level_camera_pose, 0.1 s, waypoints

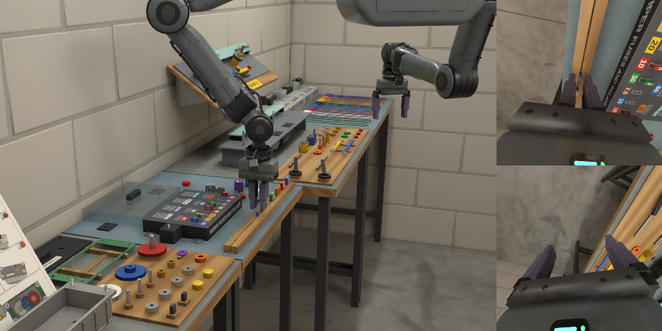R 486 435 2040, 0 100 0, -98 0 -21, 94. L 26 559 1497, 0 100 -1, -94 0 34, 17. Base. Camera 610, 0 29 96, 100 0 0
R622609760500600500402500479094 L507640624500600499406500534017 B500500500

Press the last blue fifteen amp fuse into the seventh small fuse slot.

L506640624500600499406500534017 B500500499
